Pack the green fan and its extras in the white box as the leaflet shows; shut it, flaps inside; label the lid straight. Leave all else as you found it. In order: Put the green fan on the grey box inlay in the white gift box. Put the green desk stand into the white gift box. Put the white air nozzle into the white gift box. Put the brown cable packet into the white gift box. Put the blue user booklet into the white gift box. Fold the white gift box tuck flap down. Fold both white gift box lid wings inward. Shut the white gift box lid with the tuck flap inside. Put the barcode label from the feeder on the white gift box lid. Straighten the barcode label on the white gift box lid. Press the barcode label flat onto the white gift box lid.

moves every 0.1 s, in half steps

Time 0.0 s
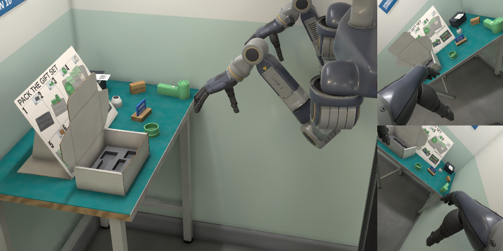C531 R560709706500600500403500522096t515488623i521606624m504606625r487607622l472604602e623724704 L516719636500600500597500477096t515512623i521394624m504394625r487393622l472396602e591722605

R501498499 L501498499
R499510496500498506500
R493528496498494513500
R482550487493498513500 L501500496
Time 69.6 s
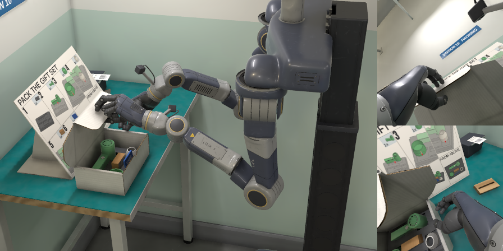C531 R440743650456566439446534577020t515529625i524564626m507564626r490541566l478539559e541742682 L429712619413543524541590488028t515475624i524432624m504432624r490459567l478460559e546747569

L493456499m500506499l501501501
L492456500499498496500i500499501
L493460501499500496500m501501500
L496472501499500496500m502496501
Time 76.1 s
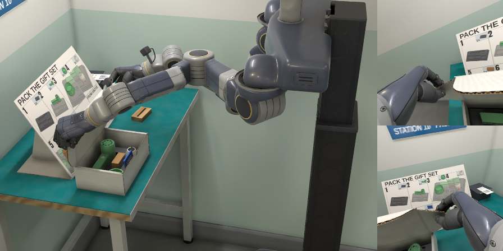C531 R430718659441566454431487571000t514540624i524552624m506555626r491541562l479539556e535739685 L410717585476594523596520518000t514460625i524447626m507443626r490460566l479461559e504679627

R516496476492536489500r500500497l500500498 L520500511507456482500t504483493i498509496m499510494r500500497l501500497
R516496473492536489500 L521500513507454479500r500500497
R517496469493536487500t505514494m498487493r499500497l500500498 L523498514507454479500t505485494r500500497l501499497
R514496469493536487500 L520496514509456480500i497510496r500500497
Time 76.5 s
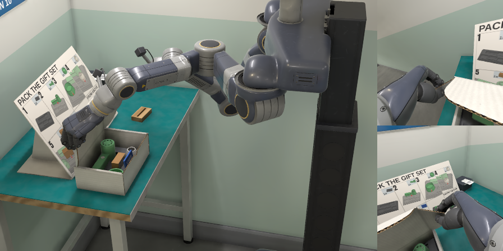C531 R432718657436569466450496586000t514541624i523552625m507555626r491540559l479539554e527737680 L414718586482596521588507547000t514458624i524447626m506444625r490460562l479461556e511674630

R510498470492534489500i499492497m499488494r500501498l500501498e452472477 L515496513513460482500i497511496r500500497l500500498e501484501
R506498475492532491500 L514498511517466480500r500500497l500500498
R504498476493532493500 L513500510520468480500
R506498475493532493500t503516494m500490495r499501499l500501499 L511500511521468482500
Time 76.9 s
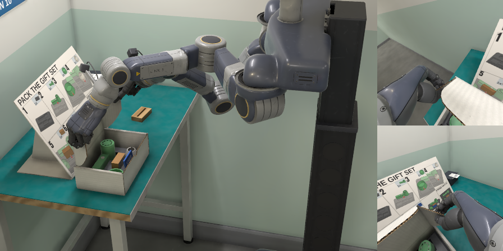C531 R434718652434572479473504596000t515539624i524552625m506553625r490541557l479540552e518731674 L417717589488596527571489570000t515459624i524446626m506445624r491460559l479460553e511670630

R504496476492532494500 L511500511521468482500m500507497r499499498l500499498
R503496475492530494500 L514500511521468482500
R502496476493530496500r500501499l500501499 L514500514524466485500e480476489
R500496477492532497500e481482438 L511500517526462489500i497512495m499506497r500498499l500499499e487466490
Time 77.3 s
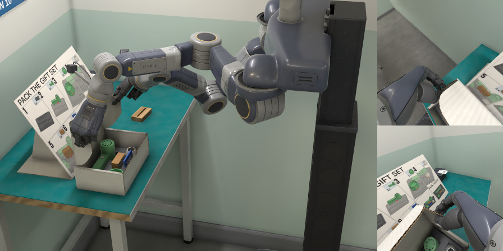C531 R435718648433574492501511599000t515539624i524552625m507553625r490542556l478541551e511726666 L419718592491591541545467583000t516460624i524446626m507446624r490459557l479459551e507667628

R497496477492532497500e496492405 L513500518526460492500e492460491
R502500476493530499500e512500398 L515504518525464495500e501466496
R526516478498518516500e547530434 L532516510524480516500e537490514
R545528481505506531500e575558482 L551528500521494538500
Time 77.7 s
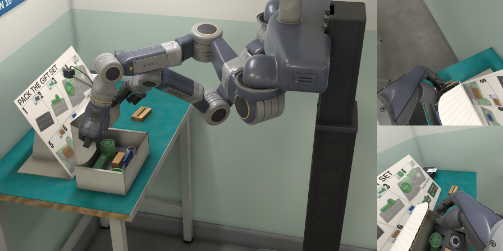C531 R436719644430572503520516597000t515539624i524552625m507552625r490543556l478542551e515728649 L422719594477582552526453585002t515463625i524447626m506445624r490458556l478458551e511661629

R547532488508500534500 L552532496515500544500t503480493i497509497m500505499
R535530490508498531500 L541534496512502538500
R527530490507498527500m499492496r500501500 L534534495512502535500
R526532489507498527500 L531536495514502534500i498511496m499506498
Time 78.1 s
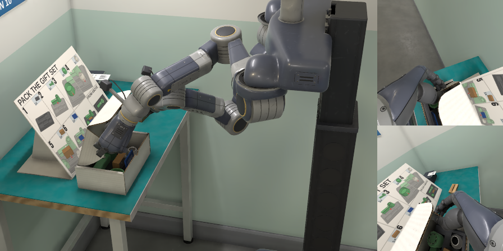C531 R444725642415553507517514597000t515538624i524552625m507552625r490543556l478542551e530739652 L430724593453566559540456581002t516462625i524446626m507444624r490458556l478458551e524667634

R526536492510494527500 L530540493511506534500
R525538495511490526500 L527544493508510537500
R518530496508492520500 L520534494505510531500
R507514496504496510500 L510516499
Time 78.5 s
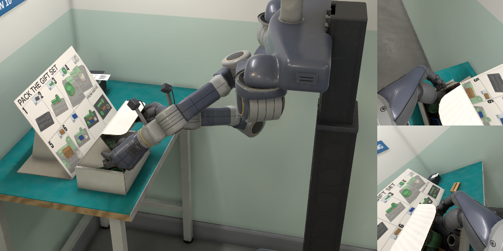C531 R449732641407536506511510599000t515538624i524552625m507552625r490543556l478542551e544745658 L435731591440549563553465578002t516462625i525447626m506444625r490458556l478458551e534688634

R501504496 L504506501503504503500
R501500496500498500500
hold
R500500497
